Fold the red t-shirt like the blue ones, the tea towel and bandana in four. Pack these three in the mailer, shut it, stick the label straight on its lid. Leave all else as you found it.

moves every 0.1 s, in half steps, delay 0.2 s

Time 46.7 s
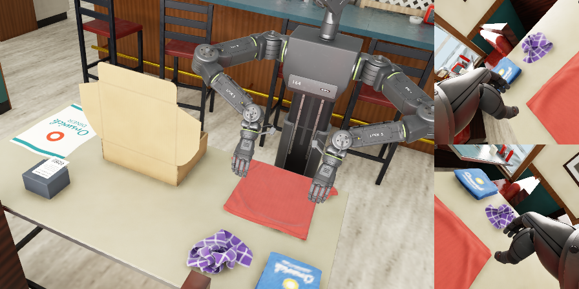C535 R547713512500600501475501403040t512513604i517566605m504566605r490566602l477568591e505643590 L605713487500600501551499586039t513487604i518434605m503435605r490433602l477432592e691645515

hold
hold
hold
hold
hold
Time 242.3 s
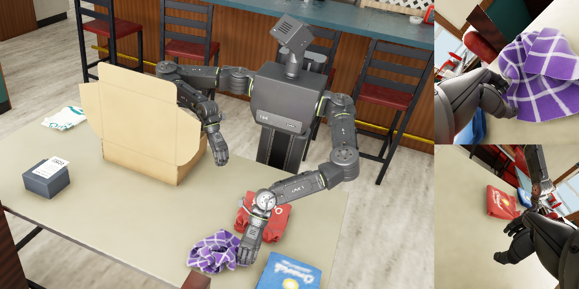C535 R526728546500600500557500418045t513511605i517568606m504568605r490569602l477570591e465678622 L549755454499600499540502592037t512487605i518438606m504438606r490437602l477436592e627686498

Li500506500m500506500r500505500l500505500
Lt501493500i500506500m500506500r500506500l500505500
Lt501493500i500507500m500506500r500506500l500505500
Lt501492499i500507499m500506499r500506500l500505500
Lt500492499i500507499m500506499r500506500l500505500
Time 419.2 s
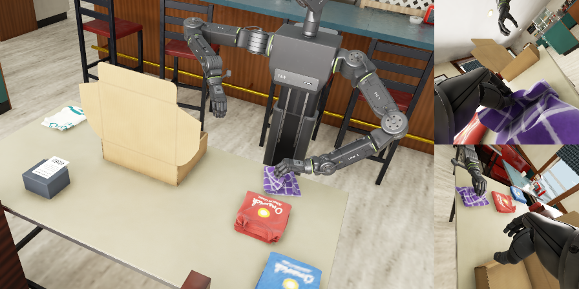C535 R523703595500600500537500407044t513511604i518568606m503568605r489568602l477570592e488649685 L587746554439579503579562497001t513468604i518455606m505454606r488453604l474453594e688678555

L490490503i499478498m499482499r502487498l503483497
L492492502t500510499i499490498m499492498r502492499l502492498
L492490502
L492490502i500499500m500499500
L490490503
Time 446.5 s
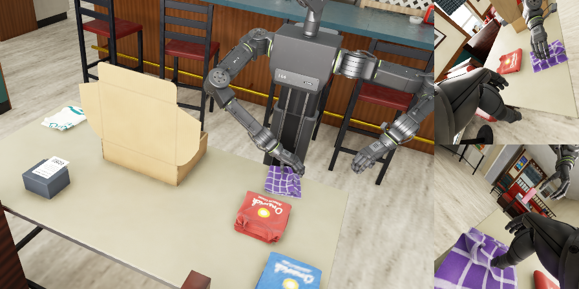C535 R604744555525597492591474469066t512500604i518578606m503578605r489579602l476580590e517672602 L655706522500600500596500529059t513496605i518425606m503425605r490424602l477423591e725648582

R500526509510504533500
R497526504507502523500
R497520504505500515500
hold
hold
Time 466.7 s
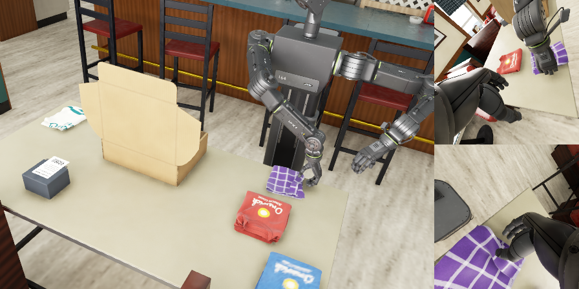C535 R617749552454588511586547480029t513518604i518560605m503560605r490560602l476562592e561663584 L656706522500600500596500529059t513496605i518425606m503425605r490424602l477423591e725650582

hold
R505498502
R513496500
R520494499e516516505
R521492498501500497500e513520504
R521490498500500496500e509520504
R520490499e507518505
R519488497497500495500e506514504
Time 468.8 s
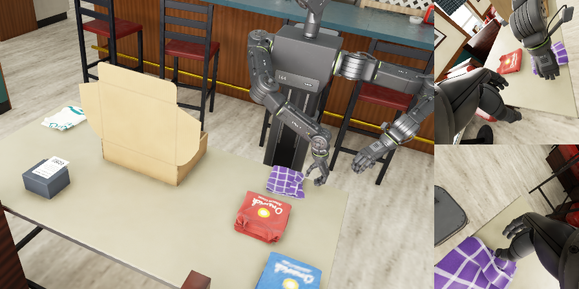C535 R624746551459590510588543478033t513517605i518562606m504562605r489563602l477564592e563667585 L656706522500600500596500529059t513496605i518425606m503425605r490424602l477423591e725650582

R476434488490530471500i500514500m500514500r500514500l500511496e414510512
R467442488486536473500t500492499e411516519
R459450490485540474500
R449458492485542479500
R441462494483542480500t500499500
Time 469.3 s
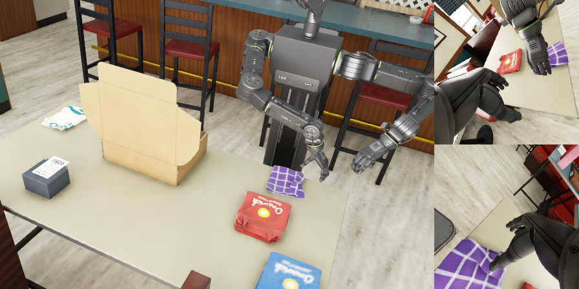C535 R620734548477597510588525459079t512494605i518585606m503586606r489586603l477584588e544668588 L655706522500600500596500529059t513496605i518425606m503425605r490424602l477423591e725649582

R433466496484542481500
R428470499484542481500
R423476499486544480500
R420480498484544481500
R422486497484542481500
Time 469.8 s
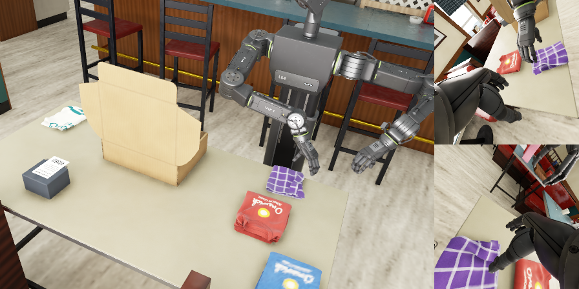C535 R609727546493600503574507433080t512493604i518584606m503586606r489586603l476585587e526669595 L656706522500600500596500529059t513496605i518425606m503425605r490424602l477423591e725649582

R424490496484542481500
R428494496481542485500
R432498494478542489500
R434500493476544492500
R436500492477544494500e474538547
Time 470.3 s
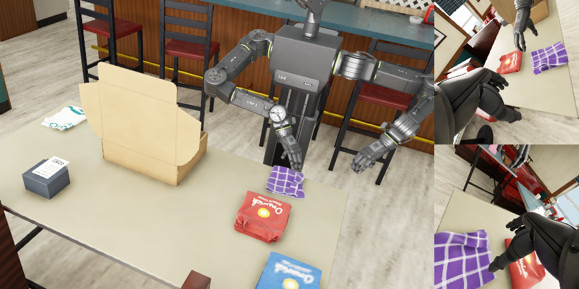C535 R595724545504600493553492416080t512493604i518584606m503586606r489586603l476585587e515674604 L655706522500600500596500529059t513496605i518425606m503425605r490424602l477423591e726649582

R436502492477544494500e480536544
R435504491478542496500
R434508489476542497500
R436508490476542497500
R441510490478540496500
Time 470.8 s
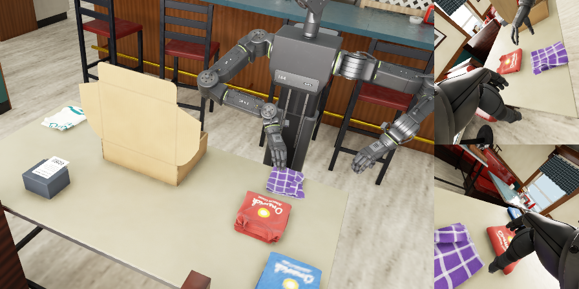C535 R582724542504597476525476406080t512493604i518584606m504586606r489586602l476585587e509681614 L656706522500600500596500529059t513496605i518425606m503425605r490424602l477423591e726649582

R448510491479536495500
R460510491485528497500
R472508494487520497500
R484504499
hold
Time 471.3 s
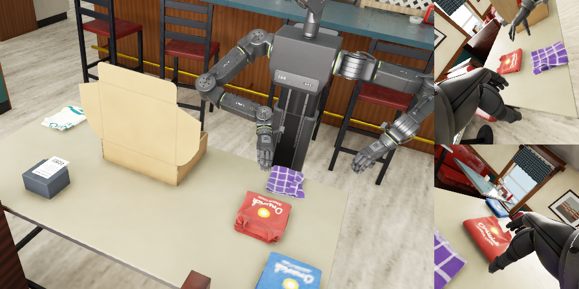C535 R571726539499592462499462408080t512493604i518584606m504586606r489586602l476585587e509689621 L656705522500600500596500529059t513496605i518425606m503425605r490424602l477423591e725649582

hold
hold
hold
R500500500t500505500i500498499m500495499r500496500l500499501 L495500503t500502500i500499500m500499500r500499500l500499500
Ri500492499m500491499l500495503 L488504504499498503500
R499502498t500505500i500493499m500495500r500496500l500494503 L476510506496494506500
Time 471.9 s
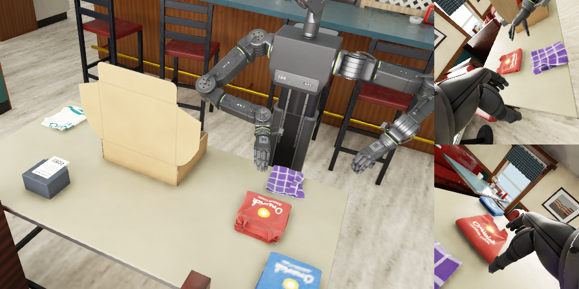C535 R569727539498591459495459409078t512494605i518584606m504585605r489585602l476585587e509690622 L655706522500600500596500529059t513497605i518425606m503424605r490424602l477422591e725649582

R496504497498500501500t500504500m500495501r500496500l500497501 L463516507496492509500
R495508496t500504500i500500499r500496500l501497501 L448524508494488514500
R495512494496500500500t500506501i500500501m500497500r500496500 L437530508493486517500
R495514494496500500500t500501500i500500501r500499500 L425538507490482521500
R495516491496500500500t500501500r500499500 L418542506491480522500
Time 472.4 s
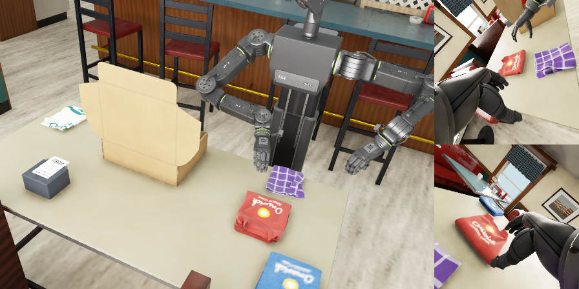C535 R568728537497591458495458409063t513502605i518577605m504577606r489579602l477579590e509691622 L648709522494600497594507534062t513498605i518424606m503424605r490423602l477423591e724650580

R495516489494500501500r500499500 L411546505489480523500
R495518489i500500499 L411546505488480524500
R495516489493500499500e506504499 L411546505487480522500
R493516490 L411544505487480522500
R495514491493500499500 L408542504489480522500
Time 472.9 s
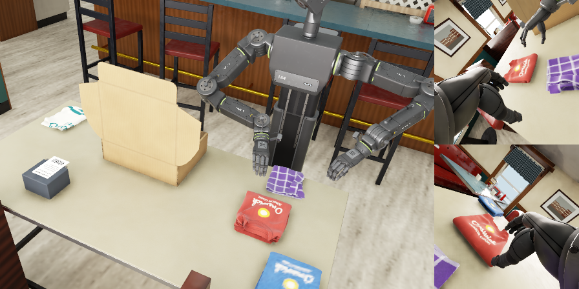C535 R568731535497590456495456411061t513503605i518576606m504576605r489577602l477578590e510693623 L633718522482598489587521545062t513498605i518424606m503424605r490423602l477423591e720650574

R495516491494500501500 L406542501486480521500
R497516490494500501500 L406542496486478521500
R496516488494500501500 L409544493484476522500
R496518488493500499500 L410546490484474522500
R495520487493500499500 L411550489483474520500
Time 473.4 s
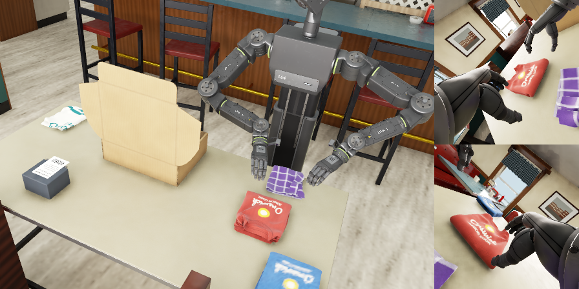C535 R567735532497587452495452413061t513503605i518577605m504576605r489577602l477578590e512694623 L612728521470593478575537554062t513498605i518424606m503424605r490423602l477423591e709667565

R496524484494500501500 L415556487485474519500
R496530479494500501500 L422562484484474517500
R499542476494500501500 L433568483487480514500
R503552471 L444570482
R503554471e537518481 L457564482
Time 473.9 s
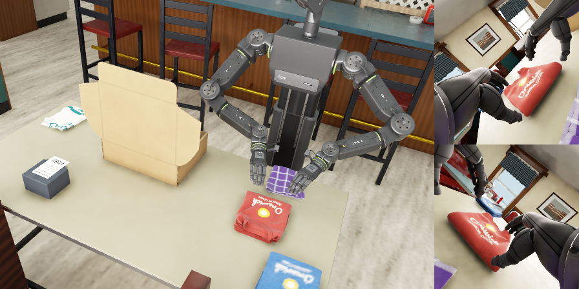C535 R566739529497586448495448415061t513503605i518577605m504576605r489577602l477578590e514696623 L597738518464587465562550561062t513498605i518424606m503424605r490423602l477423591e698685564

R505550470 L469554482
R502538477 L478540484
R501524484 L485526488
R500512491 L490514494500500500500
hold
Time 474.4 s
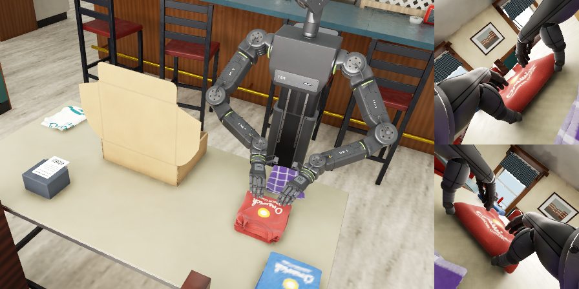C535 R567749522497585447495447415061t513503605i518577605m504576605r489577602l477578590e521700620 L589749514463585461558553562062t513498605i518424606m503424605r490423602l477423591e687697567

R500500500
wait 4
Rt500499500 L501498502
hold
hold
R499500503t500503500i500494500m500496500r500496500l500491501 L501500502t500497500i500502500m500504500r500505500l500504501
R500502504m500495500 L502502504i500503500m500505500l500505501
Rt500504500i500494500m500495500r500496500l500492501 Lt500497500m500505500r500505500l500505501
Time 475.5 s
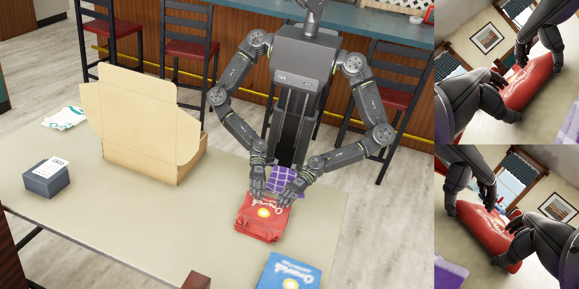C535 R567750522497585447495447415062t513502605i518577605m504576605r489577602l477578590e523701619 L589750513464585462558553562062t513498605i518424606m503424605r490423602l477423591e685699567

R500502504t500503500i500494500m500495500r500496500l500494500 L502502504t500497500i500503500m500505500r500505500l499502499
R500502504t500504500i500494500m500495500r500495500l500494500 L502502504t500497500i500503500m500505500r500505500
Ri500495500m500495500r500495500l500494500 Lt500497500i500503500m500505500r500505500
R502502504t500504500i500495500m500495500r500495500l500494500 L500502504t500497500i500503500m500505500r500505500l500502499
R502502504t500504500i500495500m500495500r500495500l500494500 L499502503t500496500i500504500m500505500r500505500l500505500
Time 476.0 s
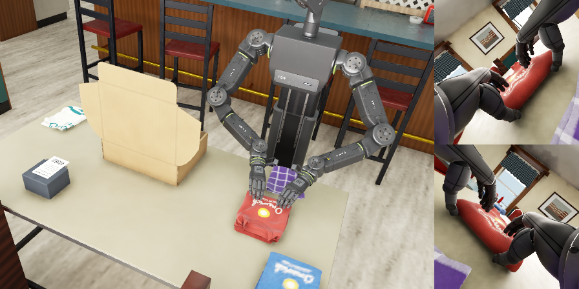C535 R567751522497585447495447415048t513507605i517567605m504568605r489570602l477565591e523701620 L589751514464585462558553562051t513494605i517428606m503432605r490432602l477430592e685699568

R502502504t500504500m500495500r500495500l500495500 L499502503m500505500r500505500l500506500
R500502504t500505500i500496500m500495500r500495500l500495500 L499502503t500496500i500504500m500505500r500505500l500506500
R500502504t500505500i500496500m500495500r500495500l500495500 L502502504t500495500i500505500m500505500r500505500l500505500
R500502504t500505500i500496500m500495500r500494500l500495500 L502502504i500505500m500505500r500505500l500505500
R500502504t500505500i500496500m500495500r500494500l500496500 L502502504t500495500i500506500m500505500r500504500l500505500
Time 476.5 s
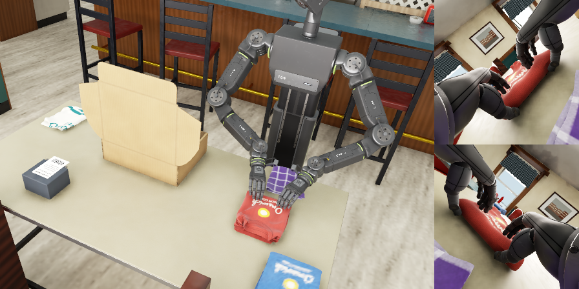C535 R567752522497585447495447415035t513513605i517560605m504561605r489563602l477557591e523701620 L589752514464585462558553562040t513489605i517433606m503439605r490439602l477437591e685699568

R500502504t500506500i500496500m500495500r500494500l500496500 L502502504t500495500i500506500m500505500r500504500l500505500
R500502504t500506500i500496500m500495500r500494500l500496500 L500502504t500494500i500507500m500505500r500504500l500505500
R500502504t500506500i500496500m500495500r500494500l500496500 L500502504t500494500i500507500m500505500r500504500l500505500
R502502504t500506500i500496500m500495500r500494500l500496500 L500502504t500494500i500507500m500505500r500504500l500505500
R501504502t500506500i500495500m500494500r500494500l500496500 L502502504t500494500i500507500m500505500r500504500l500505500
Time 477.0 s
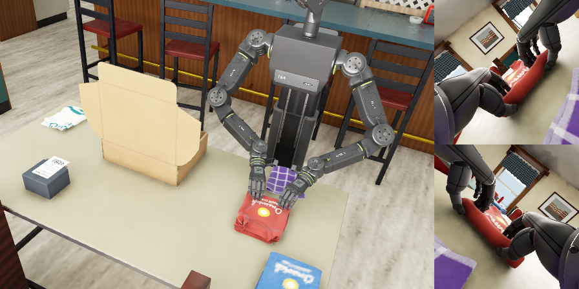C535 R567753523497585447495447415020t513521605i517554605m504553606r489553603l477550591e523702620 L589752514463585462558553562023t513481605i517444606m503447605r490446602l477445592e685700569

Rt500506500i500495500m500494500r500494499l500496500 L502502504t500494500i500507500m500506500r500504500l500505500
R499502503t500507499i500495500m500494499r500494499l500495500 L502502504t500493500i500507500m500506500r500505500l500505500
R500502504t500507499i500495500m500494499r500494500l500495500 Lt500493499i500508499m500506499r500505500l500505500
Rt500507499i500494499m500494499r500495500l500495500 L499502503t500493499i500508499m500506499r500505500l500505500
Ri500493499m500494499r500495500 Lt499492499i500508498m500507499r500505500l500505500
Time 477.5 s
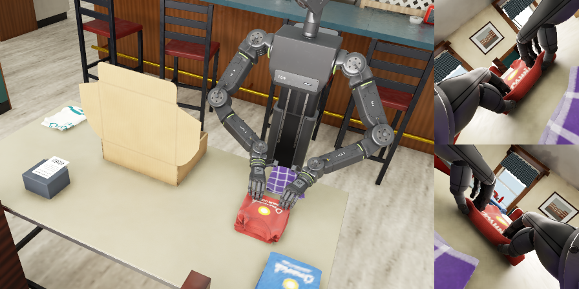C535 R567753523497585447495447415008t513527605i518549606m504547606r489545602l477544592e524702620 L590753515463585462558553562009t513474605i517452606m503453606r490452602l477452592e685700569

Rt500502499i500493499m500493499r500495499 Lt499496499i500508498r500505500l500505500
Ri500493499m500493499 L501500502i500504499m500503499r500506500l501505500
Ri500492498 Lt501482494i499511496m501506497r500505500
Rt500511497i499494498m500496497 Lt503470488i498516493m501509495
Rt501524492i498489495m501493495 Lt504463482i497521490m501511494
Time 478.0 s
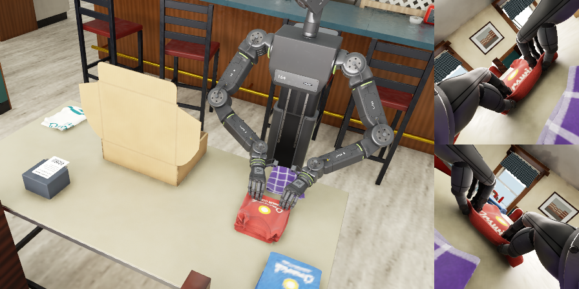C535 R567753523497585447495447415006t513525605i518545606m503543607r489540602l476540592e524702621 L589753515463585462558553562006t513475606i518456606m503457607r490459603l477459592e685700569

Rt503535485i498484492m501490494
Rt504538482i498482491m501489494
Lt504464482
Lm501512494
Rm500487493
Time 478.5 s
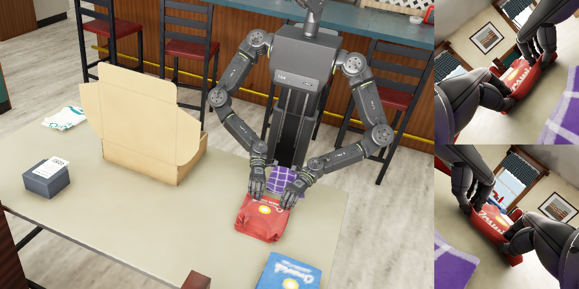C535 R567753523497585447495447415003t513528605i518544606m504544607r489540602l477540592e524702621 L589753515463585461558553562002t513472605i518456606m503457606r489459603l477460592e685700569

Li497521489
Lt504464481
Lm498512493
hold
hold
R501496502 L500494500
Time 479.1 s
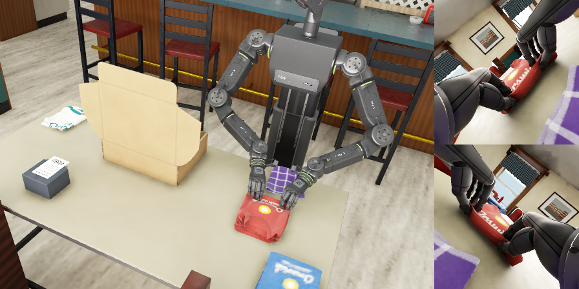C535 R567753523497585447495447415003t514528605i519544606m504544607r489540603l477540592e524702621 L590753515464585461558553562002t514471605i518456606m506456607r489459603l477460592e685700569

R500490500502500499500 L500488500
R500476500 L499474498502500499500e503478479
R497462499504500500500 L497462495503500496500
R497448499504500500500 L495446494504500495500
R498438496507500501500e475464481 L495438491504500495500
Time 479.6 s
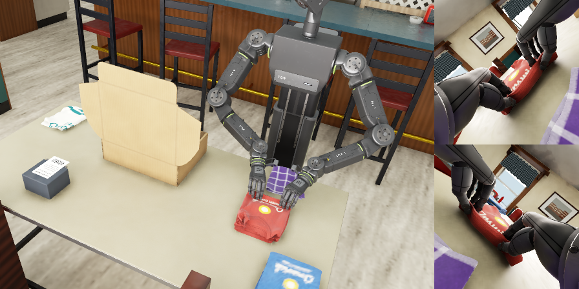C535 R567752523497585447495447415003t514529605i519544606m504544607r489540603l477540592e523702620 L590752515464585462558553562002t513471605i518456606m503457607r489459603l477460592e686699568

R496432493509500500500e475460477 L495432489506500495500
R495430491511500499500e475454472 L494430488508500494500
R495430491511500499500e477454473 L494430488510500493500
R495430491513500498500 L492430488509500491500
R495430489513500500500 L494430488509500491500
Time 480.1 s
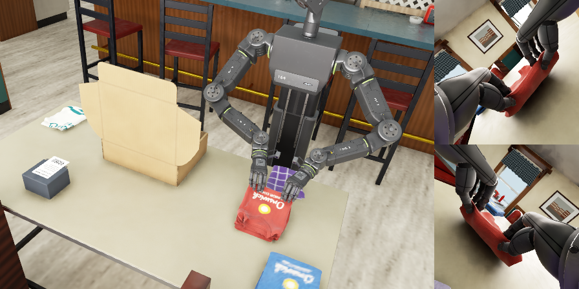C535 R567741522497587452495451413003t514529605i519544606m505544607r489540602l477540592e518695617 L589740512467587464560549564002t513471605i518456606m503457607r489459603l477460592e687690561

R494430488513500500500 L494428488509500491500
R495428485513500500500 L492430488509500491500
R492430484511500499500 L493430486509500491500
R494434483511500499500 L491436487509500491500
R493442486509500500500e492454475 L494442488508500494500e490450476
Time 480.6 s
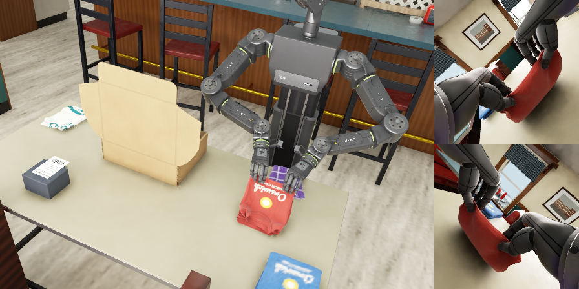C535 R566727519497591459495459409003t514529605i519544606m505544607r489540602l477540592e515686612 L587727510472591470562541567002t513471605i518456606m503457607r489459603l477460592e687680554

R495454489509500500500 L495454491506500495500
R496466493 L497466495
R498480496
L498490501
hold
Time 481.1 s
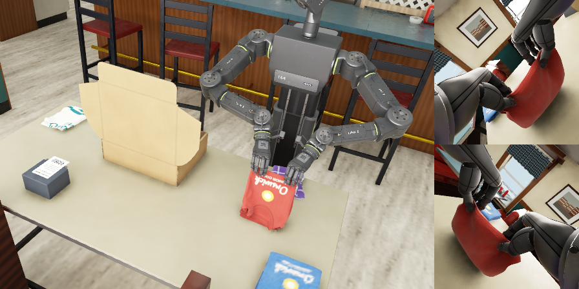C535 R564717516498594465495465406003t514529605i519544606m505544607r489540602l477540592e513678608 L586716507476594475564535568002t513471605i518456606m503457606r489460603l477460592e685671550

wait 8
R499498503
hold
hold
hold
R499494503 L501494502
R499488503 L499488503
R497476504502500499500 L499476503501500497500
R496464505 L497464504
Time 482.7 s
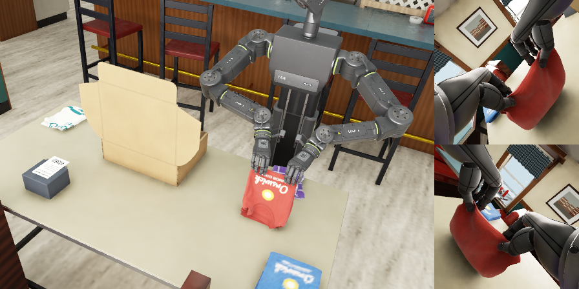C535 R564715516498594466495466406003t514529605i519544606m505544607r489540602l477540592e513677607 L586715507476594475564534568002t513471605i518456606m503457606r489460603l477460592e685670550

R494450505 L494450505
R492438506504500500500 L492438506504500498500
R490426507 L488426506
R487420509504500500500e484450495 L486418507503500496500
R483414511 L482414514
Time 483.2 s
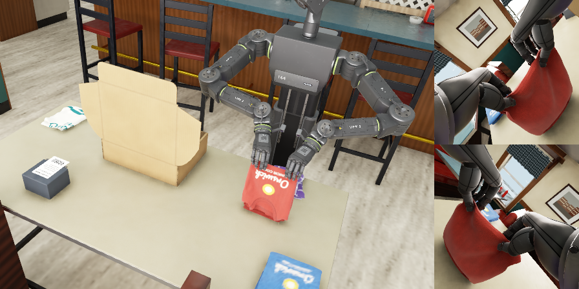C535 R563707516498594467494467406003t514529605i519544606m505544607r489540602l477540592e511672607 L585707507477594476565533569002t513471605i518456606m503457606r489460603l477460592e684665548

R481414516 L482414518
R481416525 L481416525500500500500
R481418532498500501500 L481418532e486464489
R481422541 L480422540499500503500e488464490
R481426546 L481426546
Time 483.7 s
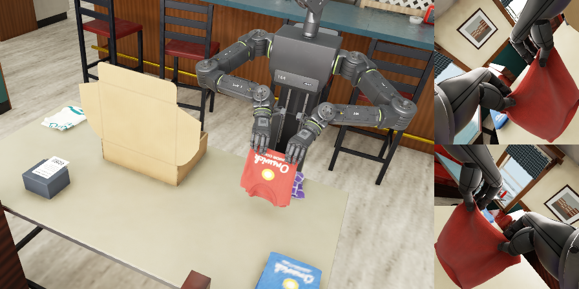C535 R560691519498595468494468405003t514529605i519544606m505544607r489540602l477540592e506663608 L582691510479595477565532569002t513471605i518456606m503457606r489460603l477460592e682658546

R479430551498500501500 L480430553498500501500
R479434556e467464532 L481434555498500501500
R480438557e466454535 L480440557
R481446555498500501500e465446538 L481444555498500501500
R484456548e471452535 L484454548498500501500
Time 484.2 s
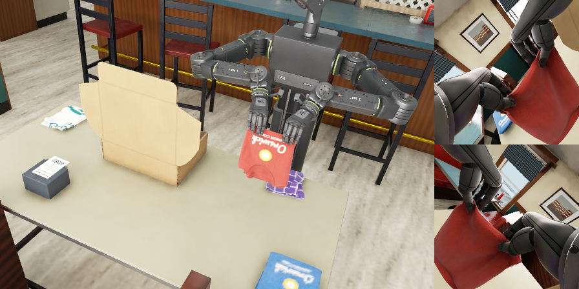C535 R556677528498594467495467406003t514529605i519544606m505544607r489540602l477540592e500656614 L578677519477594476564533569002t513471605i518456606m503457606r489460603l477460592e678651544

R487466540e477456530 L488464542
R490474530e482466522 L491474531
R495482521e488472517 L496484522
Re495480507 L497490513
R499494507
